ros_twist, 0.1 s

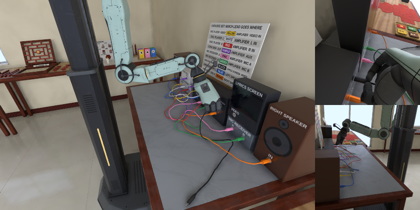R 476 -191 894, 36 19 -91, -4 -97 -22, 0, tips 22 44 128, 25 66 129, 8 52 82, -13 50 72. Base. Camera 100 -817 1310, 12 87 -49, 98 -17 -6

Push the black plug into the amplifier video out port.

twist: {linear: {x: 0.000, y: 0.000, z: 0.000}, angular: {x: 0.00, y: 0.00, z: 0.00}}
gripper: {position: 0.010}
thumb: {thumb_x: 0.002, thumb_y: -0.016, thumb_z: -0.005}
index: {index_x: -0.001, index_y: 0.027, index_z: 0.003}
middle: {middle_x: 0.000, middle_y: -0.018, middle_z: 0.022}
ring: {ring_x: 0.000, ring_y: -0.022, ring_z: 0.024}
cmd_vel: {linear: {x: -0.003, y: 0.000}, angular: {z: -0.01}}
